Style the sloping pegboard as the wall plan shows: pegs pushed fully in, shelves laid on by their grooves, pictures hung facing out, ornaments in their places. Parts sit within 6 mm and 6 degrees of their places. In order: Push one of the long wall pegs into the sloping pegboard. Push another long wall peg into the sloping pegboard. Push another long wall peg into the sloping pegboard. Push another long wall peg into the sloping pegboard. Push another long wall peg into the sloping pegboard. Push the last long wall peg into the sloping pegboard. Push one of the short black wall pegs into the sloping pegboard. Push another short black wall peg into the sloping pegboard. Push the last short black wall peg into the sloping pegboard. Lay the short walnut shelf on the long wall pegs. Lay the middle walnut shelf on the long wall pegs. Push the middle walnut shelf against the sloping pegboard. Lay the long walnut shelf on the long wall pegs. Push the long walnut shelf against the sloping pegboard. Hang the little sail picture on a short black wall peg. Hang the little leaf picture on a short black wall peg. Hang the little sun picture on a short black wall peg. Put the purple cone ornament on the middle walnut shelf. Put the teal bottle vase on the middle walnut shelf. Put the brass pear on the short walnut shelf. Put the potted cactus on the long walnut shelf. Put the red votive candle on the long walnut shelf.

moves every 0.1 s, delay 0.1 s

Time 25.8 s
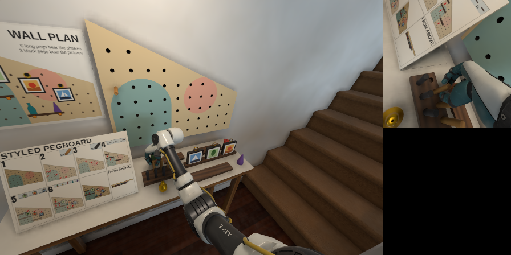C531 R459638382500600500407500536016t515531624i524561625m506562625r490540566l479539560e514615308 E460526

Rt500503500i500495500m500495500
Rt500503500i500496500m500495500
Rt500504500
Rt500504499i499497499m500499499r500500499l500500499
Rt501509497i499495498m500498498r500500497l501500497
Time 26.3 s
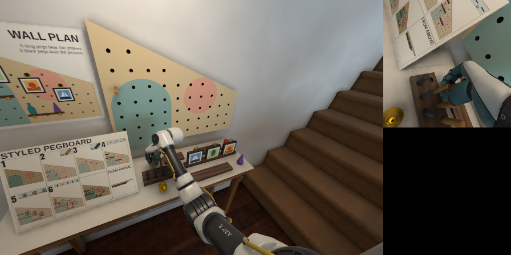C531 R459638382500600500407500536008t515534624i524557626m506557625r490540566l478539559e514615308 E460526

Rt501513495i498493497m500496497
Rr500500497l501501497
R500493498t502513496i498492497m500494498r500500497l501501497
R500483498501499500500r500500497
R500476499503497500500r500500497l500500498
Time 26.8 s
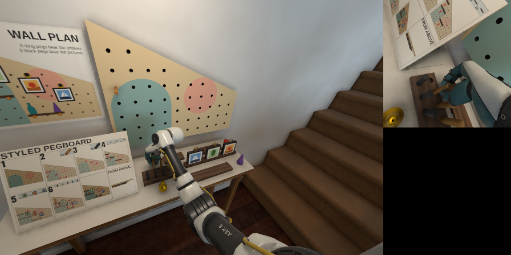C531 R459636382500600500406500535006t515535624i523557625m506557625r490540561l479540555e514614309 E460526

R499477501505494500500r500500497l500500498
R501479508509490501500
R506481517514486501500t501512496r500501498l500501498
R517486523517484499500t501513495
R528491526519483497500t502515495i499491497m499493497r499501498
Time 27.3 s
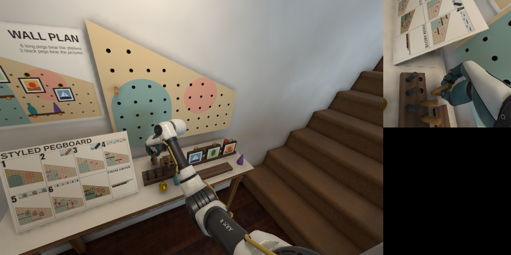C531 R462626390498598520401495515006t515535624i523557625m507557625r491540558l479541552e517611313 E460526

R535496525520484494500t502517494i498490496r499501499l500501499
R538501522520485492500t502518494i498489496m499492496
R537504519520486491500t502515495i498491497m500494497r500502499
R535505517521488490500t501511497i498492498m500495498
R532504515521489489500
